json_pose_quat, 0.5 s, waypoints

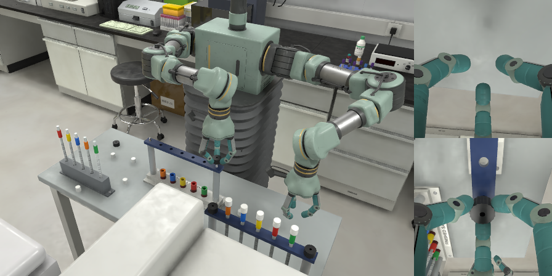R 468 175 201, 0 0 -100, -86 50 0, 21, tips 0 -20 146, 16 9 146, -15 9 146. L 450 427 100, 0 0 -100, -78 -62 0, 31, tips 0 24 147, 21 -12 147, -20 -12 147. Base. Camera 1181 557 831, -71 -42 -57, -51 86 1
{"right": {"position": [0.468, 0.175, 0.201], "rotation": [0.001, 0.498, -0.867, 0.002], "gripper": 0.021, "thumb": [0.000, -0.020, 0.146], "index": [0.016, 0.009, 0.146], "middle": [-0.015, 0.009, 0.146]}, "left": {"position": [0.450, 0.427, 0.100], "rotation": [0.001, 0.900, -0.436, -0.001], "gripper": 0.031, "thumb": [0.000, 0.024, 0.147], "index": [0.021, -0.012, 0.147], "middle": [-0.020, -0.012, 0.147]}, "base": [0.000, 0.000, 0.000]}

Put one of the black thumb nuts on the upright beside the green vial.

{"right": {"position": [0.467, 0.175, 0.196], "rotation": [0.000, 0.499, -0.867, 0.002], "gripper": 0.007, "thumb": [0.000, -0.010, 0.142], "index": [0.004, 0.003, 0.140], "middle": [-0.003, 0.002, 0.139]}, "left": {"position": [0.449, 0.427, 0.100], "thumb": [0.000, 0.023, 0.147], "index": [0.020, -0.012, 0.147]}}
